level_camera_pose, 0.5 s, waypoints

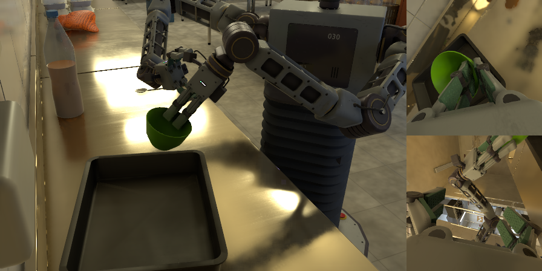R -28 373 1035, 61 -26 -75, 32 94 -6, 112. L -66 410 850, -63 78 1, 24 18 95, 11. Camera 591, 0 48 88, 100 0 0
R493593509561474425532594494112 L484603462437578501524518595011

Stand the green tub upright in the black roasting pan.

L480616458468593482528527592000
